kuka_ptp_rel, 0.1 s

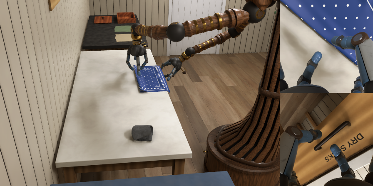R joints 52 47 -110 87 21 -27 32, 759 -63 698, 62 44 -64, 53 37 76, 36, tips 0 -28 179, 146 0 157, 0 28 179, -146 0 158. L joints 42 78 -97 74 80 -80 68, 799 315 883, 0 0 -100, -82 -58 0, 40, tips 0 30 179, 146 0 158, 0 -30 179, -143 0 160. Torso joints 366. Base. Camera -151 1955 1689, 43 -77 -47, -87 -49 0

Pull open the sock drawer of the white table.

R: PTP_REL {A1 -1.91, A2 -0.09, A3 1.04, A4 -2.01, A5 0.39, A6 0.70, A7 -0.03}
R: GRIP(35.7)
